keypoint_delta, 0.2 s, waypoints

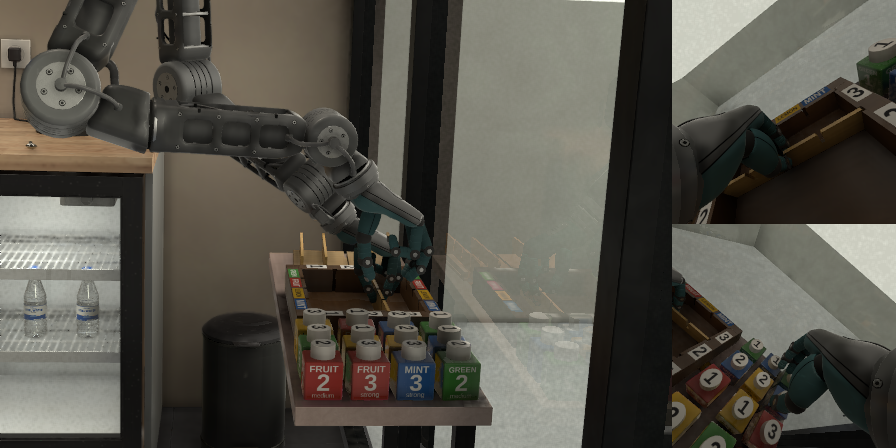R 94 417 1542, 0 100 0, 96 0 26, 42, tips 15 18 124, 24 75 125, 6 76 125, -10 40 66. L 95 542 1841, 8 100 -2, -99 8 -14, 0, tips 14 -39 124, 22 -53 125, 6 -53 124, -10 -43 56. Base. Camera 582, 1 22 97, 100 -4 0

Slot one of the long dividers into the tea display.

R500500500496499499504499501t500501500i500500500m500500500r500500500 L500501500500500500500500500t500502500i500498500m500498500r500500500 B500500500
